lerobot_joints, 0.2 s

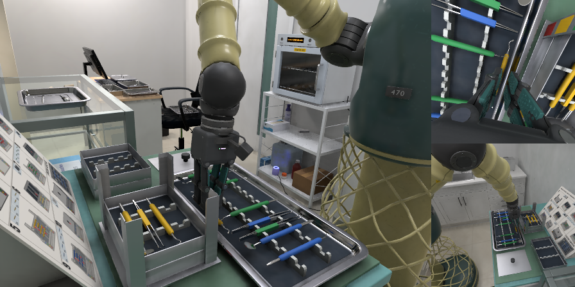R joints 128 24 29 109 -70 -40 -18, 744 -167 54, 11 -2 -99, 97 -21 11, 16. Torso joints 661. Camera 1110 223 375, -66 -67 -35, -72 69 3
{"j1.pos": 127.7, "j2.pos": 23.8, "j3.pos": 28.6, "j4.pos": 109.2, "j5.pos": -69.9, "j6.pos": -40.4, "j7.pos": -17.6, "grip.pos": 14, "t1.pos": 660.9}

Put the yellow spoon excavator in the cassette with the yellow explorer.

{"j1.pos": 125.6, "j2.pos": 26.0, "j3.pos": 31.4, "j4.pos": 106.5, "j5.pos": -63.9, "j6.pos": -45.4, "j7.pos": -24.6, "grip.pos": 14, "t1.pos": 660.9}
